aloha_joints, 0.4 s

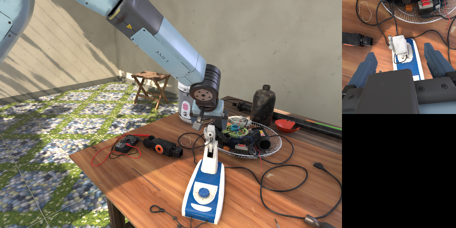R joints 30 35 7 97 44 32 -88, 891 -230 237, 52 24 -82, 47 -88 4, 94. Camera 292 -642 589, 64 65 -40, 72 -70 1
[0.523, 0.610, 0.126, 1.694, 0.774, 0.561, -1.543, 1.00]

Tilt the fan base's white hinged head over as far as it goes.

[0.513, 0.654, 0.140, 1.679, 0.784, 0.525, -1.551, 1.00]
